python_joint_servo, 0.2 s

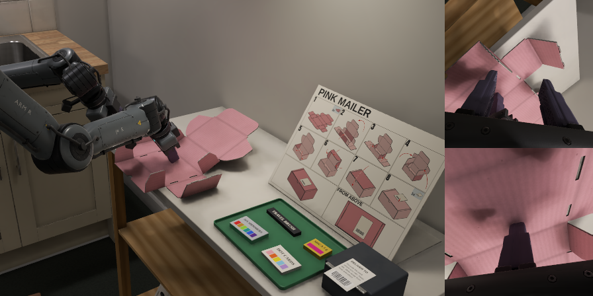R joints 32 0 -36 60 -22 -56 62, 631 8 19, 44 19 -88, 0 98 21, 0. L joints 22 17 -40 104 -53 -92 46, 507 103 111, 54 18 -82, 58 63 52, 60. Torso joints 585. Base. Camera -17 -1141 726, 52 72 -46, 82 -57 3
right.servo_j([0.565, 0.001, -0.633, 1.055, -0.392, -0.984, 1.078])
right.gripper.move(0.000)
left.servo_j([0.386, 0.300, -0.699, 1.812, -0.929, -1.612, 0.799])
left.gripper.move(0.060)
torso.move(0.585)
base.move(0.000, 0.000, 0.000)

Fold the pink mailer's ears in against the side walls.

right.servo_j([0.558, -0.002, -0.650, 1.018, -0.380, -0.965, 1.073])
left.servo_j([0.480, 0.430, -0.911, 1.882, -0.931, -1.556, 0.878])
torso.move(0.584)
